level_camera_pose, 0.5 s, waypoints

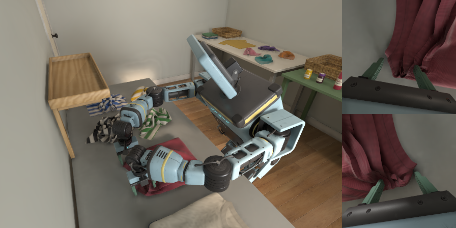R -214 792 756, 6 100 4, -91 7 -42, 80. L -118 792 575, 7 100 3, 91 -8 41, 78. Base. Camera 1611, 0 56 83, 100 0 0
R447698439506600504409507458080 L471698394507600503591492541078 B500500500

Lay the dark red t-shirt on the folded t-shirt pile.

R447699439506600504409507458071 L470699394507600503591492541070 B499500500
